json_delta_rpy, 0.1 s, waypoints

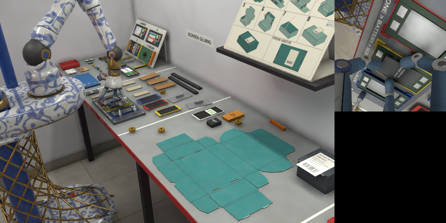R 351 5 29, -19 -3 -98, 98 -1 -19, 37, tips 0 -24 131, 25 13 133, -25 13 133. Base. Camera -137 -1538 808, 40 79 -47, 87 -48 -7

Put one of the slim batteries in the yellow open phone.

{"arm": {"position": {"x": -0.8, "y": -0.1, "z": -0.6}, "rotation": {"roll": 0.3, "pitch": -0.8, "yaw": 0.2}, "grip": 0.16, "thumb": {"thumb_x": 0.0, "thumb_y": -0.1, "thumb_z": 0.0}, "index": {"index_x": -4.3, "index_y": -0.1, "index_z": -1.4}, "middle": {"middle_x": 4.1, "middle_y": -0.6, "middle_z": -1.9}}, "base": {"forward": 0.0, "left": -0.1, "turn_left": 0.0}}
